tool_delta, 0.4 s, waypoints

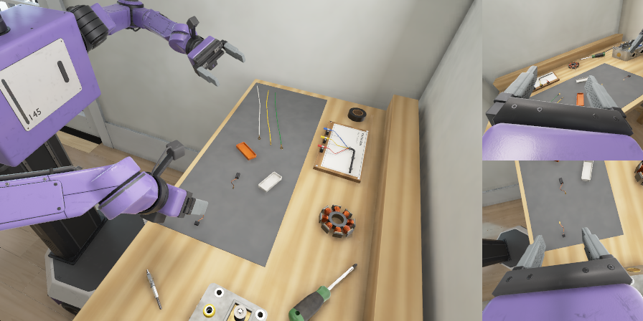R -99 511 379, 31 81 50, 90 -8 -43, 72. L -22 414 771, 69 7 -72, -68 39 -62, 94. Camera 629, 3 71 70, 100 -4 0

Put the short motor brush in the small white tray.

R483499567516474489500 L500500500500500500500
